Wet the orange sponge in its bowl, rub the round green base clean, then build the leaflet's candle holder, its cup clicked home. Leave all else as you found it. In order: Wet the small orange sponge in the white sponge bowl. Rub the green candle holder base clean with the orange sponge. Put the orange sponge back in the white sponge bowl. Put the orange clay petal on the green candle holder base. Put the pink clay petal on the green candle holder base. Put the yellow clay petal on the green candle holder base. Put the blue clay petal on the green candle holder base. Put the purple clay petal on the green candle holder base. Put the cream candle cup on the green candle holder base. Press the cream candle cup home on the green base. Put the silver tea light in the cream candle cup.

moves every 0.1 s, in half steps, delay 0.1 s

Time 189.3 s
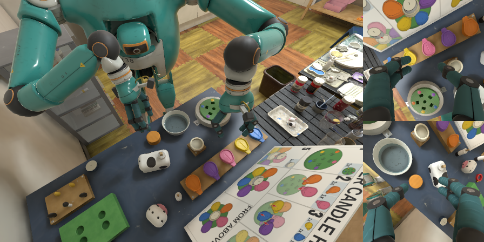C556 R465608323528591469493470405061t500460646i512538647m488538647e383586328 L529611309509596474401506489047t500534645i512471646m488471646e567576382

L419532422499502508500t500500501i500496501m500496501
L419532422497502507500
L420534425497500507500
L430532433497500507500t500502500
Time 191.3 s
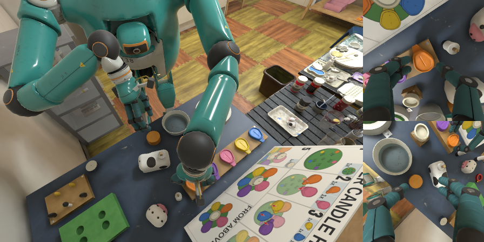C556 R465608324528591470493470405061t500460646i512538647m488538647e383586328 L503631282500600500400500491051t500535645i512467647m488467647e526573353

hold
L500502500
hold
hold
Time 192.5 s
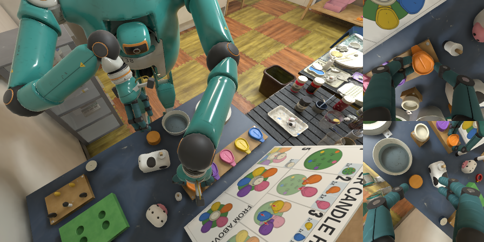C556 R465608324528591470493471405061t500460646i512538647m488538647e383586328 L503632282500600500400500491039t500528645i512471647m488474646e525574353

L502460505500504500500m500522493
L507444516500512500500t500472489
L517432533500526500500
L528426554500542500500e575484524
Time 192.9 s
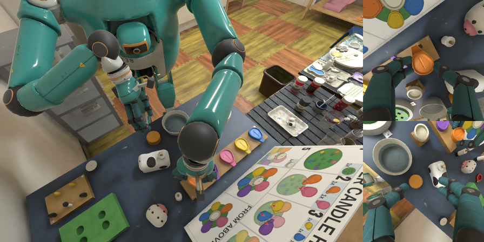C556 R465608324529591470493471405061t500460646i512538647m488538647e383586328 L504620286500600499400500502038t500528645i512471647m488474646e532572355

L537440573500556500500e596480539
L547468592502568501500e609478555
L552494607502574501500e610480568
L553502610502576501500e600488577
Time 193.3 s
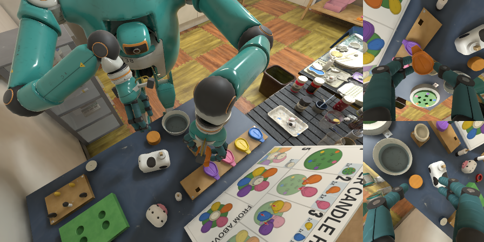C556 R465608324529591470493471405061t500460646i512538647m488538647e383586328 L514612305501600498412501548038t500528645i512471647m488474646e555568366

L551510609504574501500e587496583
L550520606504572501500
L550526606502574501500
L551528605502580501500
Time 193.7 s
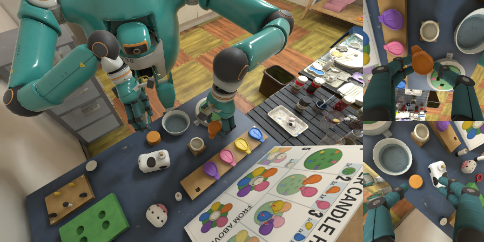C556 R465608324529591470493471405061t500460646i512538647m488538647e383586328 L525616328500600499451501587038t500528645i512471647m488474646e572567385

L551526605502578501500
L551524605502568501500
L545522596502556501500
L538516578502548501500
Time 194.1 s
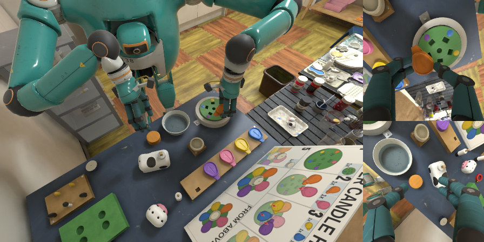C556 R466608324529591470493471405061t500460646i512538647m488538647e383586328 L534621348500600499496501600038t500528645i512471647m488474646e581563403

L527512556502536501500
L517508533500520500500
L508504516500510500500
hold
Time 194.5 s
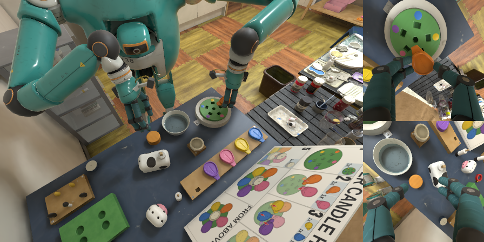C556 R465608324528591470493471405061t500460646i512538647m488538647e383586328 L539623359500600499519501598038t500528645i512471647m488474646e586556417

hold
L500500500
hold
hold
